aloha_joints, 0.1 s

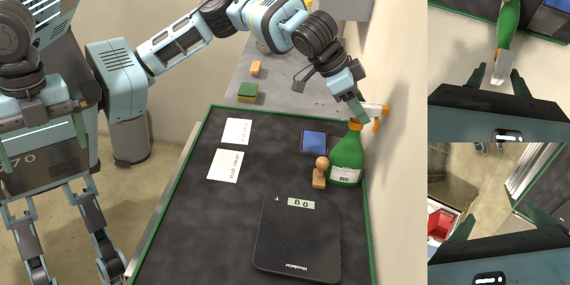R joints 160 8 -90 74 -51 105 -108, 432 3 268, 0 0 -100, 0 100 0, 110. L joints 6 125 24 75 93 -69 51, 564 634 206, 43 44 -79, -72 69 0, 54. Torso joints 386. Camera 1016 -30 671, -68 42 -60, 53 85 0
[0.100, 2.175, 0.411, 1.312, 1.624, -1.207, 0.889, 0.50, 2.786, 0.133, -1.567, 1.290, -0.896, 1.841, -1.887, 1.00, 0.386]

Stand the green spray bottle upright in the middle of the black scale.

[0.060, 2.177, 0.416, 1.279, 1.627, -1.178, 0.877, 0.50, 2.786, 0.133, -1.567, 1.290, -0.896, 1.841, -1.887, 1.00, 0.386]
